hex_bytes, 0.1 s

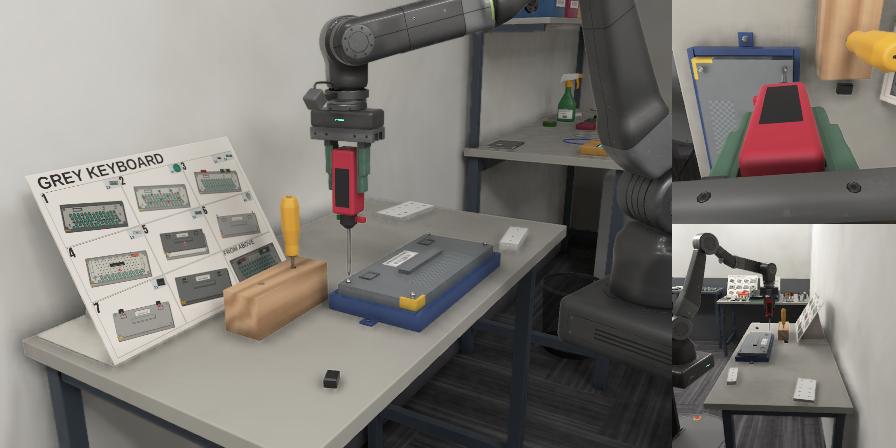R 15 229 1007, 0 100 0, -87 0 49, 42. Base. Camera 448, -1 28 96, 100 2 0

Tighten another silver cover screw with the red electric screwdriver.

7327EF7C9800800800BE8800800800
